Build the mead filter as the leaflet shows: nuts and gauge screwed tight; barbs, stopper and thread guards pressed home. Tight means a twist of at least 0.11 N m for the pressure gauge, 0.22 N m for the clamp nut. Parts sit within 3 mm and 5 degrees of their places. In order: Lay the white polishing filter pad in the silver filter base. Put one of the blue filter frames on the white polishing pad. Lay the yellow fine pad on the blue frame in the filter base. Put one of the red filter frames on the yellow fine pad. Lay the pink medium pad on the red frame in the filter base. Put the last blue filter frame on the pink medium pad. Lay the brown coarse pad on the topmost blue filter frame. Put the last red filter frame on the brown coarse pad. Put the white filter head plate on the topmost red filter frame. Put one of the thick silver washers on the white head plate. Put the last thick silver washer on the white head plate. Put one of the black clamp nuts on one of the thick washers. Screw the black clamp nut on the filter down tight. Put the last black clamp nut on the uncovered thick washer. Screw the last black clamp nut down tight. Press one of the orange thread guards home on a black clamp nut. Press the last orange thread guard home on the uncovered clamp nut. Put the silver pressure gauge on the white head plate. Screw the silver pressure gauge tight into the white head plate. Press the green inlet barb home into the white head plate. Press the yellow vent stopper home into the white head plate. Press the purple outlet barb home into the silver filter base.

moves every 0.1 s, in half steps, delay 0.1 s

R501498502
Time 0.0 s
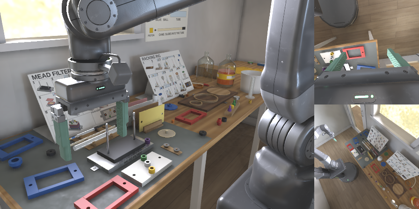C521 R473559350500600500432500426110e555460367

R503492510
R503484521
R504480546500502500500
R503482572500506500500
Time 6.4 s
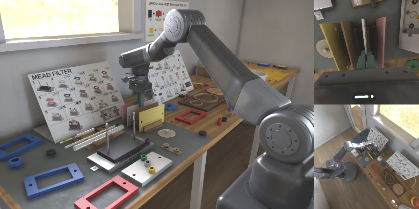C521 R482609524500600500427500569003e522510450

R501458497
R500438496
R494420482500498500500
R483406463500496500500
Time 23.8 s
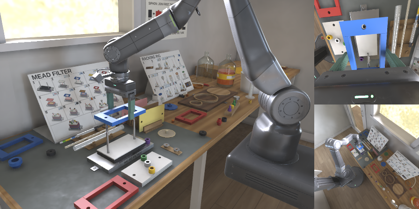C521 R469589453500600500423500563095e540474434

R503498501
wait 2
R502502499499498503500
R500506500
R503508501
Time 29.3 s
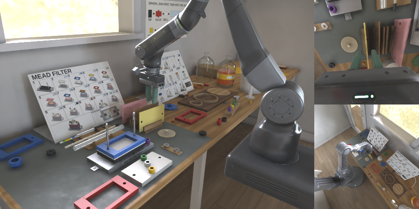C521 R495596509499600500427500569026e546476462

hold
R501498497
R501500497
R501500497
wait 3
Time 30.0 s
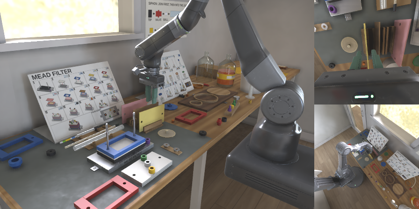C521 R495597508499600500427500569026e546476462

R505506504
R509518507
R509532507
R506542503
R504542502502502499500
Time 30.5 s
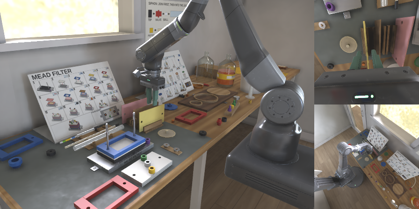C521 R496602510499600500427500569026e544478464

R503538501
R502526499500500500500
R501516497
hold
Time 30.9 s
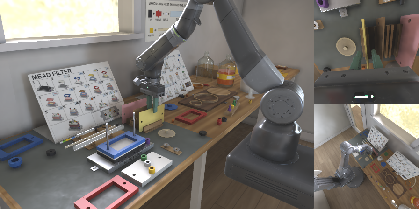C521 R497609510500600500428500569026e540481466

R502500499
R502498499500500500474
hold
hold
hold
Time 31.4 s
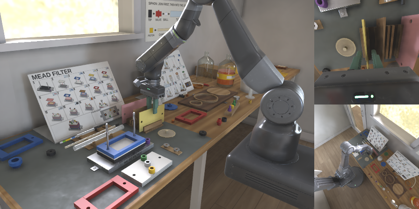C521 R497609510500600500428500569016e540482466

hold
hold
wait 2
R502484499
R502468499
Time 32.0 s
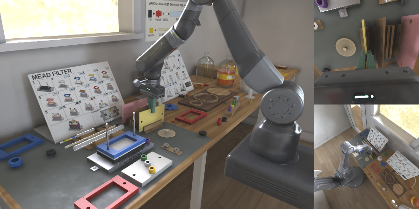C521 R497608510500600500428500569003e541481466

R501448497504498502500
R500434493507490500500
R497428476517470490500
R495434459527448475500
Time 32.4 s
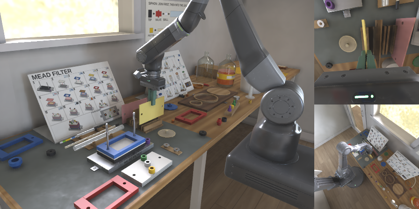C521 R496596508502600506421498561003e547475459

R492450451535432461500
R493464453542424452500
R494474457545424446500
R492478458548424444500
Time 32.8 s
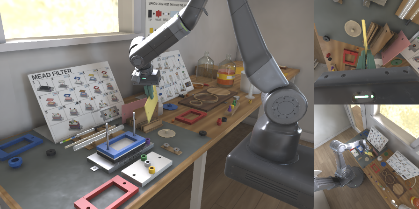C521 R494587498522589541403517515003e543474445

R490482459550424443500
R487484459551426445500
R483484459553428444500
R479484457554426445500
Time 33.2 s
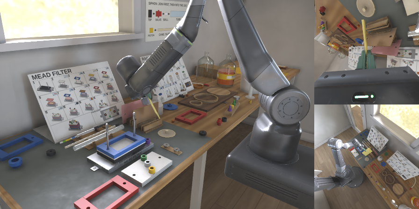C521 R491584489519556581421558479003e534479433

R476488451553426448500
R473490446554426450500
R469492439553424453500
R467496431551420456500
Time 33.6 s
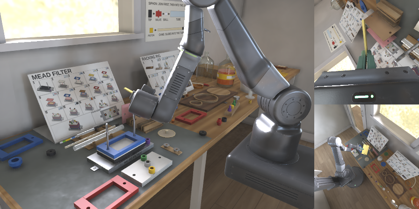C521 R485582477482518597464590476003e526486424

R465504421549416462500
R462512411545416469500
R464522407532428479500
R471528415520446486500
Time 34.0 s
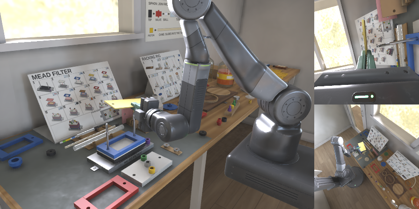C521 R477584458433500574495600496003e519494425

R481528439509466492500
R491522468504484495500
R497512490
hold
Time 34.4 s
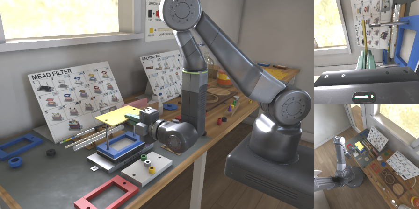C521 R474589449422500563500600500003e515499424

hold
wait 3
R502498503
hold
hold
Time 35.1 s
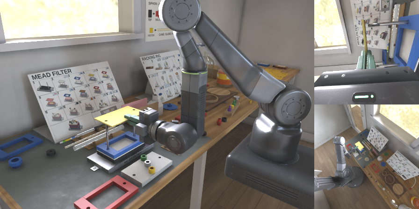C521 R474589450422500563500600500003e515499424

R503498501
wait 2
R503502501
R503508501500498500500
R503510501
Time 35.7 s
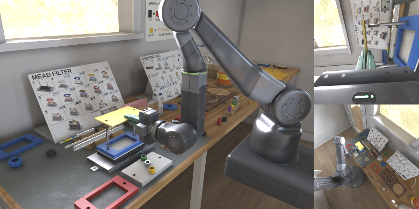C521 R474591450422500562500600500003e514500425

R503510501
R503510501
R503510501
hold
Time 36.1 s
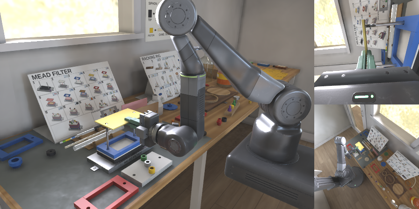C521 R474593450422500562500600500003e512503425

hold
hold
R503508501496500498500
R503522501494500494500
R501536502492500491500
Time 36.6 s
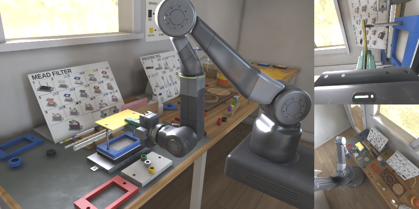C521 R474594450422502562502600498003e512503425

R500548500490500487500
R500554500488500484500
R501552502486500485500
R502542503488500488500
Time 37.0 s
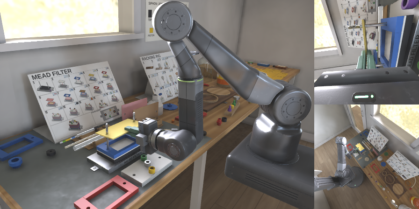C521 R474605450423514562511599491003e509507425

R501528502493500492521
R501514502497500495500
R501504502
hold
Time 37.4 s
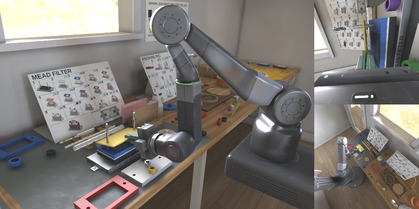C521 R474610450424521561516598487003e509508426

hold
hold
R503498501499500498500
R504500500492500491500
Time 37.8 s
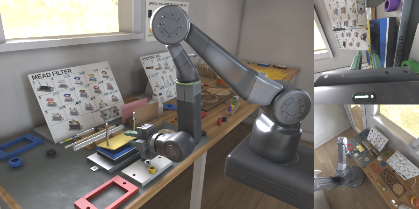C521 R474610450424521561517598487024e509508426

R505502497483500480500
R507502496471502466500
R512504493466500457500
R516504491475500469500
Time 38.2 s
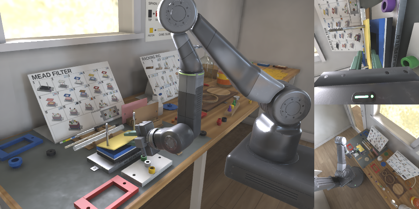C521 R475611449430544557534590472024e520493429

R516504488486500485500
R515504486
R516500491499500498500
R510498494
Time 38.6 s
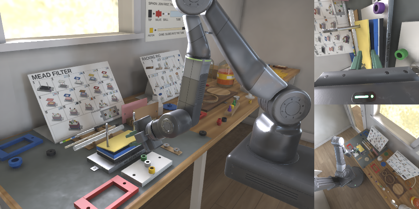C521 R478612447435556552544583465024e523489428

hold
hold
hold
R502490492499500503500
R502482480497502506540
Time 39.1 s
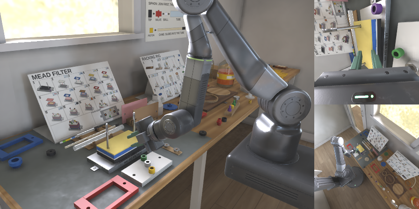C521 R479612446436556552544583465024e524488427

R496476458486516515540
R491476441472536523540
R488482435461556532540
R488490444452570537540
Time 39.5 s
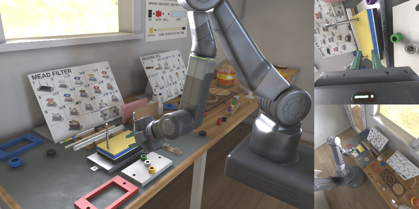C521 R477607436438555555525581447043e528486413

R490496451449578539540
R492500454447580540532
R493504453446580539500
R494506455445580537500
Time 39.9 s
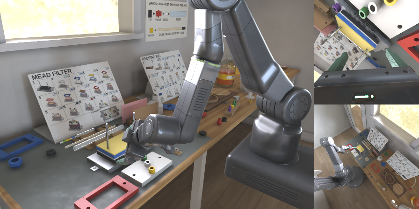C521 R474607426455563564466554423104e533486400

R493506456445582532500
R493508456444582531500
R494510455444582528500
R494512455444584523500
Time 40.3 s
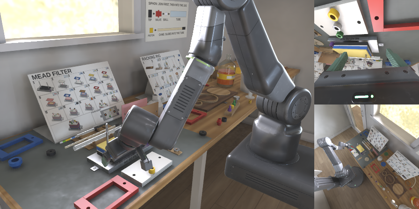C521 R472609416475579556416510447104e535486397

R492514454444586519500
R491514452445586516500
R491516449447586513500
R490518448448584507500
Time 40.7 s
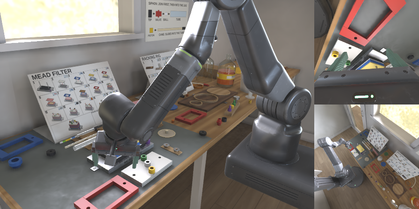C521 R470612405490595531401487509104e533486399

R487528447453576502500
R486536448461564497500
R492536463476540495500
R497530483488518495500
